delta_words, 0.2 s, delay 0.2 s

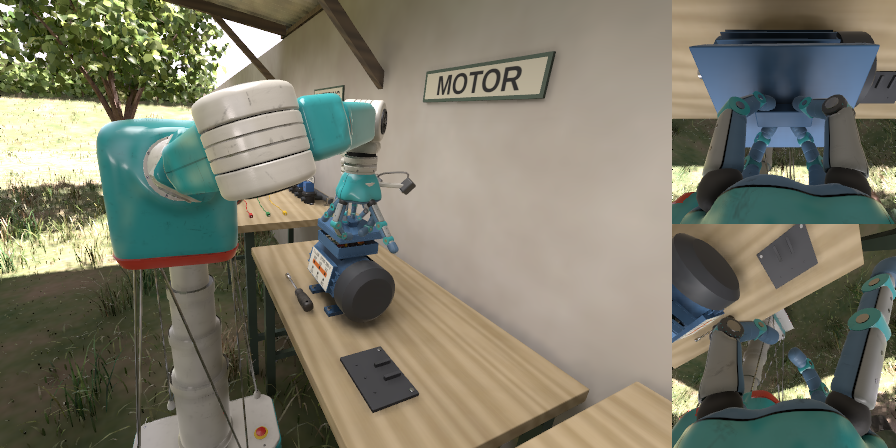R 48 215 567, 0 100 0, -77 0 -63, 19, tips 0 -16 112, 95 0 110, 0 16 112, -96 0 108. L 52 276 866, 1 100 0, 94 -1 -35, 29, tips 0 22 122, 21 0 123, 0 -21 122, -20 0 122. Base. Camera 1291, 2 32 95, 100 -5 0

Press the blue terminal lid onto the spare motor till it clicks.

R right 0 open 1t500500500i502500499r500500500 L left 4 down 3 away 4 tipaway 0 close 14t500488494i478498488m500521490r520498490 B500500500
